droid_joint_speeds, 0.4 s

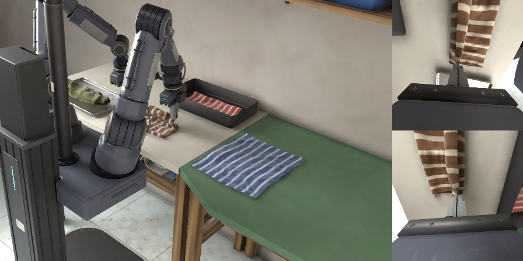R joints -43 26 -26 116 -16 40 -65, 405 -103 74, 14 1 -99, 98 11 14, 2. L joints -2 18 19 122 -39 47 -39, 383 143 80, 14 0 -99, -99 -6 -14, 2. Torso joints 418. Base. Camera -826 -1169 919, 69 54 -49, 64 -77 7

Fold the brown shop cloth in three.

[-0.30, -0.04, -0.23, 0.43, -0.18, -0.47, 0.29, 1.00, -0.14, -0.06, -0.13, 0.42, -0.40, -0.38, 0.56, 1.00, -0.001, 0.000, 0.000, 0.000]
